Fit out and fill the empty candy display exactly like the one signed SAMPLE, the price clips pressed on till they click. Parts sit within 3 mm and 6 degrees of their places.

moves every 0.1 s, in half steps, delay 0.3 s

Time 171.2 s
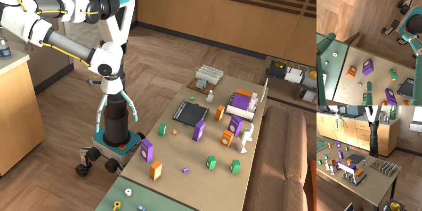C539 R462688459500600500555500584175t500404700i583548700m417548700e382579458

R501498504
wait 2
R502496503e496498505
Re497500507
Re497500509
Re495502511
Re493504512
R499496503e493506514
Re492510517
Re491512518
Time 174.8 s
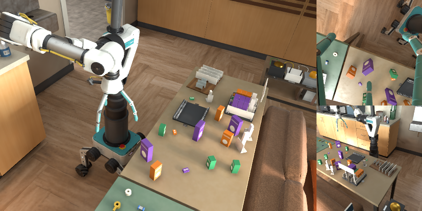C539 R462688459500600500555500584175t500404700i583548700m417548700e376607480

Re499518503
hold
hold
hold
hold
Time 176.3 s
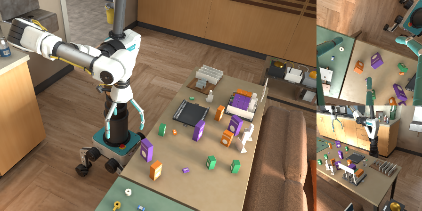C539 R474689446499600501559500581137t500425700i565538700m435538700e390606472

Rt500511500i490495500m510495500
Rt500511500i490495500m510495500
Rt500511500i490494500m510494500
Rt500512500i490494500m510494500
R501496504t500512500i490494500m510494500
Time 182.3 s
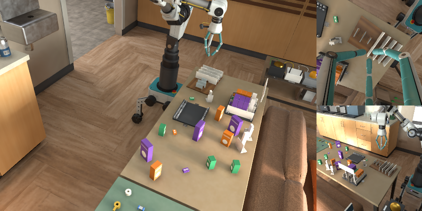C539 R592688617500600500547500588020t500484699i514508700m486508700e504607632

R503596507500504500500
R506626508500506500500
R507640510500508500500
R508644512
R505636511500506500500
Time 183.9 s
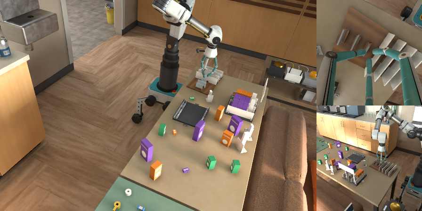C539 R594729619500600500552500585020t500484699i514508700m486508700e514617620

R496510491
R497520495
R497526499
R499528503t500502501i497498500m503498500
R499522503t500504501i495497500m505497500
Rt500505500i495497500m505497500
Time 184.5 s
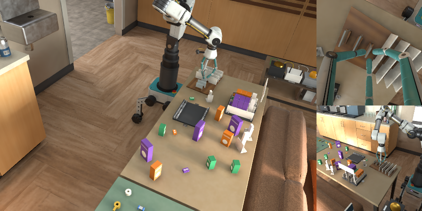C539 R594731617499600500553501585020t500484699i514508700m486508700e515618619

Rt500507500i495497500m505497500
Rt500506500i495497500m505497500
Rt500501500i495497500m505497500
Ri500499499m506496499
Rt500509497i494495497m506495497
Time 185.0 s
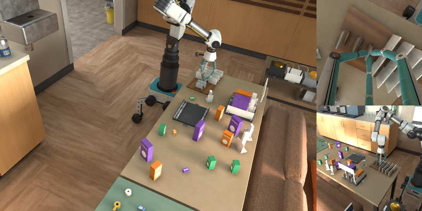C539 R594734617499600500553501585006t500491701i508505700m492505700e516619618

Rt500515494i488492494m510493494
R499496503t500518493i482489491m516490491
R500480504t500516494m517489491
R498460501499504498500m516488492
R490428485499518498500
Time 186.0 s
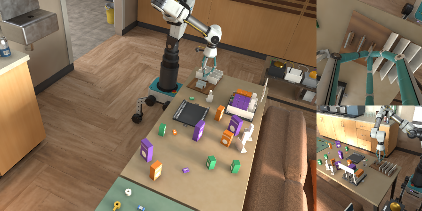C539 R591723612500600499564501577000t500493699i505504699m496504699e509614624

R411494352500584500500e478512504
R409496353498586501500e487516495
R409498351498588501500
R409498353498588501500
R409498353498584501500i484489493
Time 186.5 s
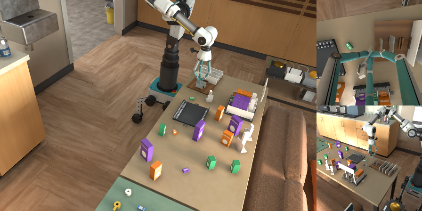C539 R575720585500600500594500534000t500492699i504504699m496504699e502614627

R410500354498580501500
R416516363498574501500
R424536379498566501500
R446550415498548501500
R468552451498532501500
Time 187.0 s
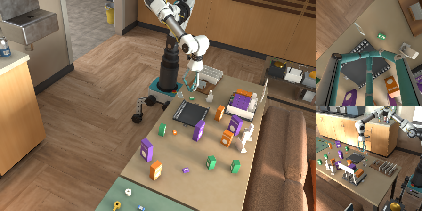C539 R558720556500600501598500479000t500495699i504502699m496503698e504618623

R484536481
R494520496t500505499i494496498m506496498
Rt500502499i497498499m503498499
hold
hold
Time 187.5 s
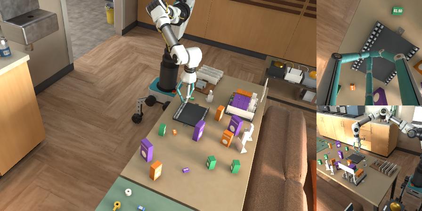C539 R551729545500600501590500457000t500495699i504503699m496503699e507625618

Rt500504499
hold
hold
hold
hold
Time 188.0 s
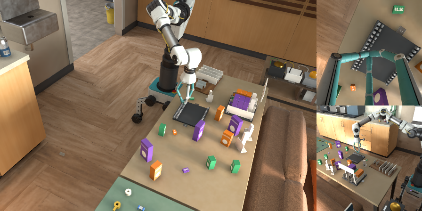C539 R551729545500600500590500457000t500494699i505503699m495503699e507625618

hold
hold
hold
hold
hold
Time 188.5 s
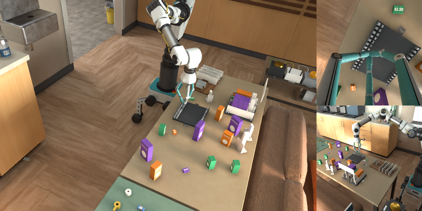C539 R551729545500600500590500457000t500494699i505503699m495503699e507625618

R497488504499502503500
R497482504498502505500
R497484504
R498494505
R500504504
R499508503
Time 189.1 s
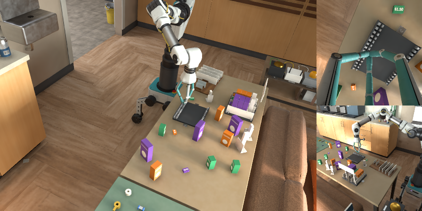C539 R551728545498600500590502456000t500494699i505503699m495503699e508624618

R499512503
R499512503
R499512503
R500512504
R500510504
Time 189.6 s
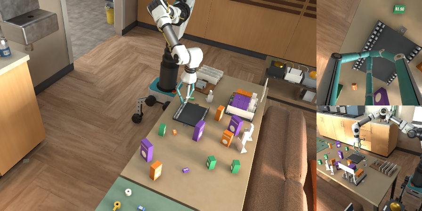C539 R551729545497600500590502456000t500494699i505503699m495503699e508625618

R498508505
Ri495497498m504497498
hold
R499498503
hold
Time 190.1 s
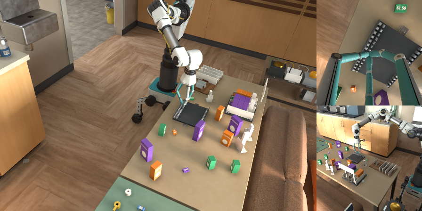C539 R551732545497600500590502456000t500494699i505503699m495503699e508626617

hold
R499490503
R499480503
R499470503
R500466504
R500472504
hold
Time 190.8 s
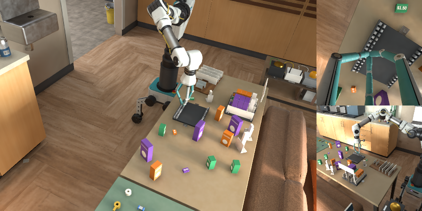C539 R551732545497600500590502456000t500494699i505503699m495503699e508626617

hold
hold
hold
R502498499502502504500
R505502496503502507500e521528479
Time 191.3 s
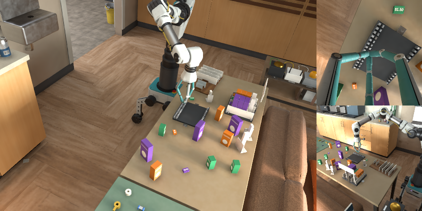C539 R551728545497600500590502456000t500494699i505503699m495503699e508624618

R505506496
R502512499
R499512503
R498512505
R500514504
R499514503
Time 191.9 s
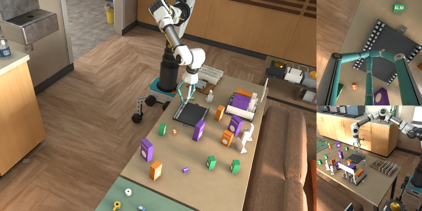C539 R551729544494600501589506455000t500494699i505503699m495503699e510626616

R499510503
R499506503
hold
hold
hold
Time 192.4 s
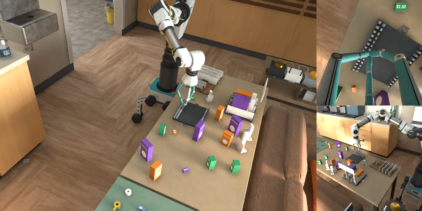C539 R552732544494600501589506455000t500494699i505503699m495503699e510627616

hold
R500490504
R500482504
R500472504
R500466504
R499472503
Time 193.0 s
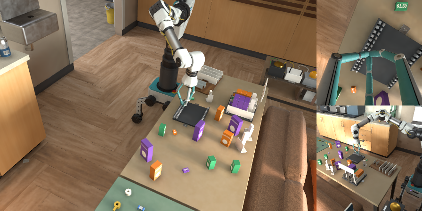C539 R552732544494600501589506455000t500494699i505503699m495503699e510627616

hold
hold
hold
R498496505
hold
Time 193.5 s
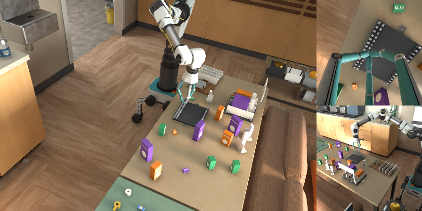C539 R552728544494600501589506455000t500494699i505503699m495503699e510625617

hold
R501500502502500508500
R502504499504502513500
R504508498504502513500
R503512501
R499512503
R498512505
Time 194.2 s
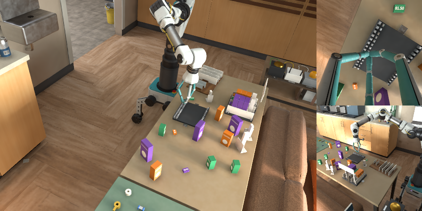C539 R552728544490599503589510455000t500494699i505503699m495503699e514626615

R499512503
R500514504
R499510503
R500508504
hold
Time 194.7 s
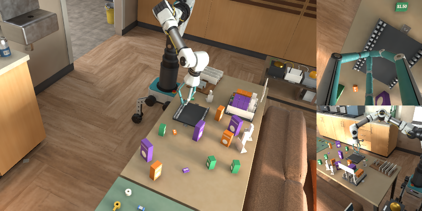C539 R552731544488599504588513455000t500494699i505503699m495503699e515627614

hold
R497498504
hold
hold
hold
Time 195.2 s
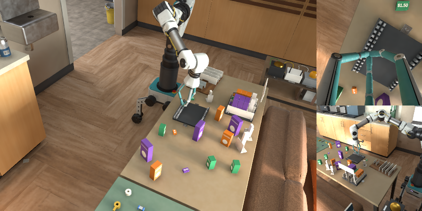C539 R552733544488599504588513455000t500494699i505503699m495503699e516628614

R503480510500494500500i496498498
R509466523502486499500t500501499i499499499m501499499
R529450555503464496500t500495500i505503500m495503500
R549444592504442494500t500490500i509505500m491505500
R563448623506420490500i508505501m492505501
R573454643506404490500
R577464652508394489500
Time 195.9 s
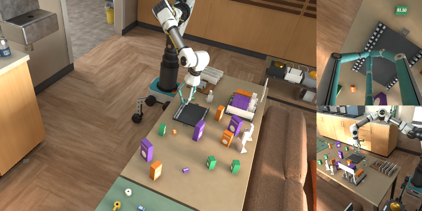C539 R554729547488599503593512464005t500491699i507504699m493504699e513623617

R581468654508388489500e457492525
R581470656506386488500
R581470654504388489500
R579470651502394490500
R575472644503406492500
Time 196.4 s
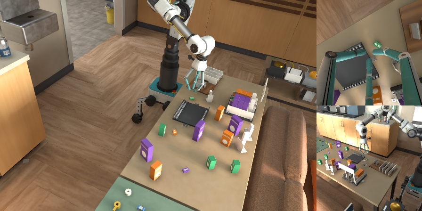C539 R569721574493600501596506528020t500484699i514508700m486508700e505616624

R561478617501428493500
R544482588502450495500
R526488554501472497500
hold
R503496512502494499500
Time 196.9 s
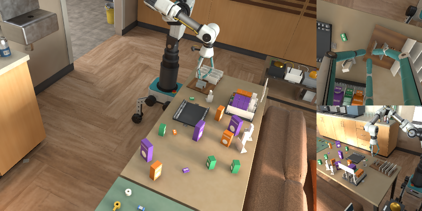C539 R583717601499600499560501580020t500484699i514508700m486508700e503615626

hold
R499498503
hold
hold
hold
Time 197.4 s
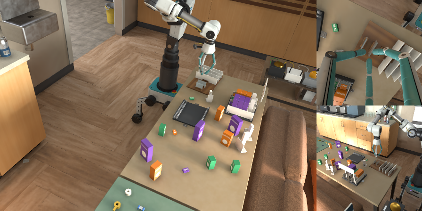C539 R586716605500600500552500585020t500484699i514508700m486508700e503616626

E492497
E470487
E436473
E402459
E376449
E366444
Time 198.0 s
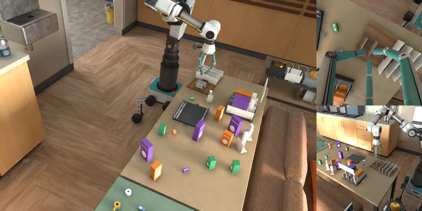C539 R586716605500600500552500585020t500484699i514508700m486508700e503616625

R500496503 E371447
E393456
E428470
hold
hold
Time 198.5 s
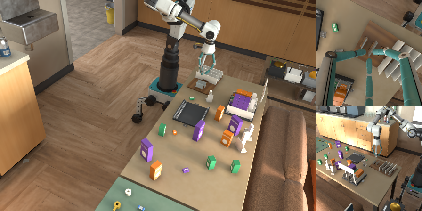C539 R586716605500600500552500585020t500484699i514508700m486508700e503616625

hold
hold
hold
hold
hold
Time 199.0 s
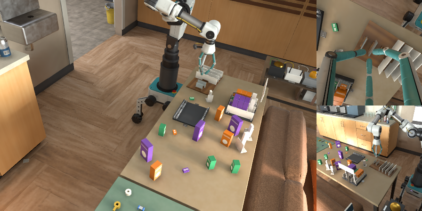C539 R586716605500600500552500585020t500484699i514508700m486508700e503616625

E491501
E469501
E438502
E405502
E376503
E355504
E343504
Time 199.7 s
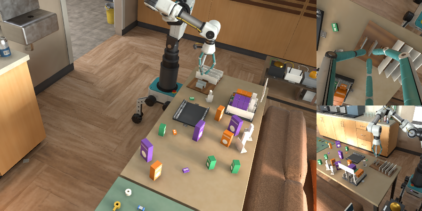C539 R586716605500600500552500585020t500484699i514508700m486508700e503616625

E341504
E350504
E369503
E397503
E432502
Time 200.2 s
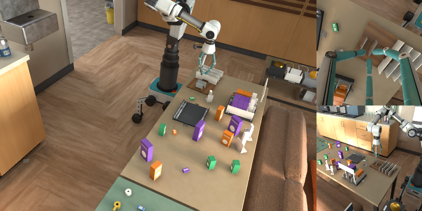C539 R586716605500600500552500585020t500484699i514508700m486508700e503616625

hold
hold
hold
hold
hold
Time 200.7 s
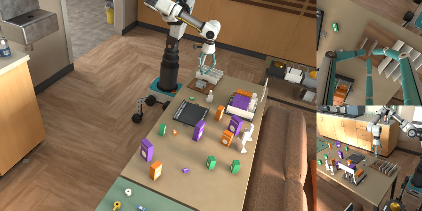C539 R586716605500600500552500585020t500484699i514508700m486508700e503616625

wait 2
B499498497
B496493489
B492486478
B487479466
B483473456
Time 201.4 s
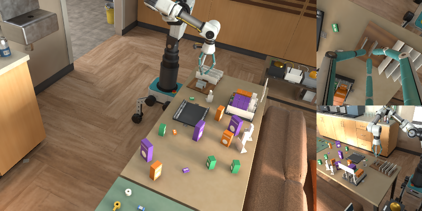C539 R584716605500600500553500585020t500484699i514508700m486508700e500616625

B479468446
B476463438
B473459430
B470456425
B468454420
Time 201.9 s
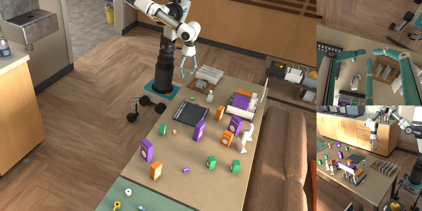C539 R544716592500600500567500574020t500484699i514508700m486508700e465616627

B467453418
B467453417
B467453418
B469455421
B471457425
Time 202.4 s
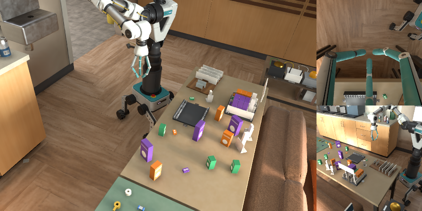C539 R473716587500600500585499552020t500484699i514508700m486508700e408616643

B473460431
B476463438
B479468446
B483474456
B487481467
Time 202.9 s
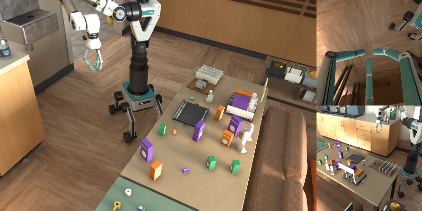C539 R409716601500600500596499529020t500484699i514508700m486508700e361616671

B492488478
B497494489
hold
hold
hold
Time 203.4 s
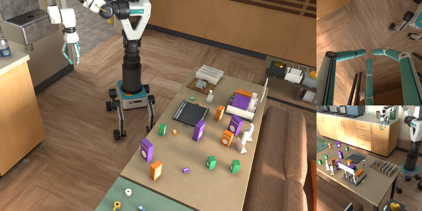C539 R385716611500600500598500518020t500484699i514508700m486508700e345615686

hold
hold
hold
hold
hold
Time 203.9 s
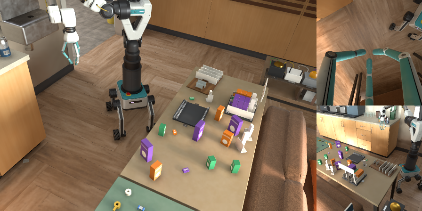C539 R385716611500600500598500518020t500484699i514508700m486508700e344616686

hold
R503500501
R507506497499498496500
R515520490496494491500e488522492
R525534482495490483500e484534487
R535550473492488475500e479544485
R546564465488484468500e475560480
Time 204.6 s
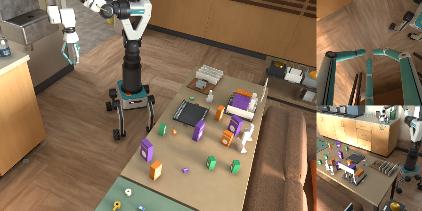C539 R385716610501600500598499519020t500484699i514508700m486508700e344617686

R556578456483482462500e470574478
R563590447477482458500e468588474
R567602441472482455500e467602472
R569614436467484455500e469616469
R568624432462488459500e471628471
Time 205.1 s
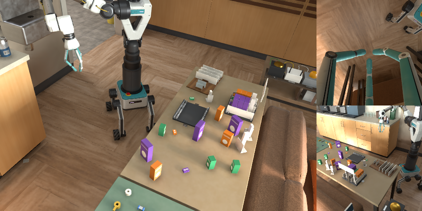C539 R394728604520598495594483528020t500484699i514508700m486508700e340627682

R563634432457494463500e477638470
R556648435453498469500e480648478
R548662442453504478500e491656478
R538678455453508489500
R529696471455514501500
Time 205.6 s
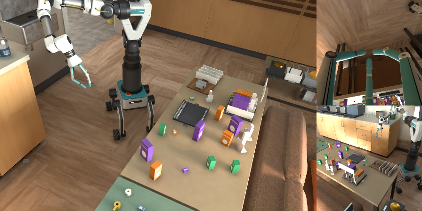C539 R409750590547585478583465543020t500484699i514508700m486508700e334651676

R520710492458516514500
R511720517463516527500e529670497
R508722542468514538500e539668502
R504724569477512550500e549666509
R501722594485510560500e558664516
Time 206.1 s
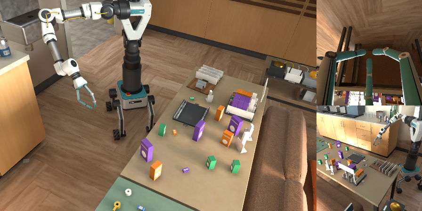C539 R415786581549573452584474547020t500484699i514508700m486508700e336682673

R502706615492506566500e566654519
R508688634497500570500e573644523
R513668648505494571500e577634526
R517646657509488572500
R521622657515484570500
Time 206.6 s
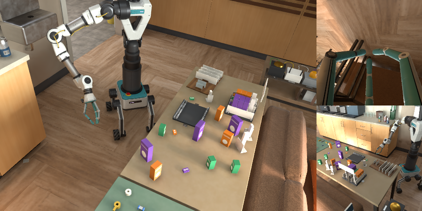C539 R414827593522576439589510544020t500484699i514508700m486508700e346712675

R522598653516482567500
R523576646517480560500
R523558635518480555500
R522542620517480549500
R521528601514482542500e554548517
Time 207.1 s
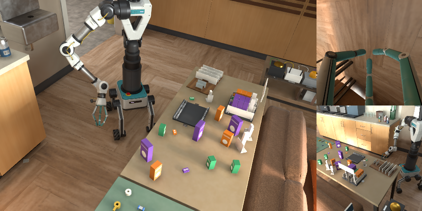C539 R415854623490583445572544553020t500484699i514508700m486508700e361733681

R517518581513484533500
R513510561510488526500
R510506541507492517500
hold
hold
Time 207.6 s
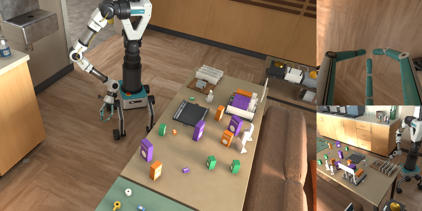C539 R418862644473583451550556566020t500484699i514508700m486508700e371742685

R501498504501500502500
hold
hold
hold
hold
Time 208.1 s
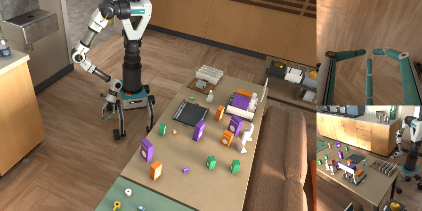C539 R418863648469582452545557569020t500484699i514508700m486508700e373744686

hold
R500498500
R499498498
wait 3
E501500
E512501
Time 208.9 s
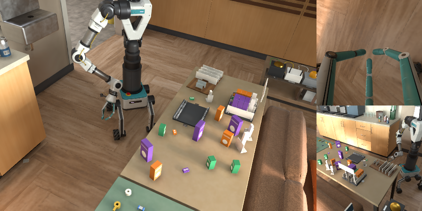C539 R418863648469582452545557569020t500484699i514508700m486508700e373744686

E536504
E569508
E603512
E630515
E648517
E653518
